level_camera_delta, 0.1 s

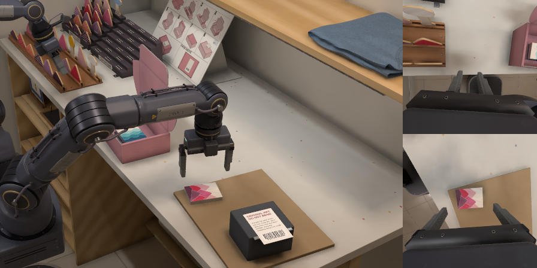R 29 939 1374, -3 99 10, 96 0 27, 110. L -447 912 1907, 33 94 5, 47 -12 -87, 34. Base. Camera 1043, 1 52 86, 100 -2 0

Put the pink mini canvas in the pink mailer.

R498536506500500500500 L500500500 B500500500
